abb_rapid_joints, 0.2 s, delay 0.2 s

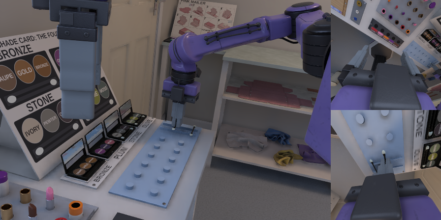R joints 74 115 89 124 -68 -87 -29, 299 -497 38, 0 0 -100, 90 -45 0, 3. L joints 146 -5 38 73 11 -93 67, 513 0 294, 0 0 -100, 0 -100 0, 94. Torso joints 624. Base. Camera 480 336 409, -16 -92 -37, -99 13 10
T_ROB_R: MoveAbsJ [73.7,114.6,89.0,123.9,-67.9,-86.9,-28.5], vmax, fine, tool0;
T_ROB_R: g_MoveTo 2.6;
T_ROB_L: MoveAbsJ [146.2,-4.9,38.3,72.6,10.6,-93.0,66.8], vmax, fine, tool0;
T_ROB_L: g_MoveTo 94.0;
Set_torso [624.3];
Set_base [0.0,0.0,0.0];

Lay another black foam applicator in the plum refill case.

T_ROB_R: MoveAbsJ [74.7,94.2,94.3,116.4,-65.5,-95.3,-13.7], vmax, fine, tool0;
T_ROB_R: g_MoveTo 0.0;
Set_base [0.1,0.0,0.0];
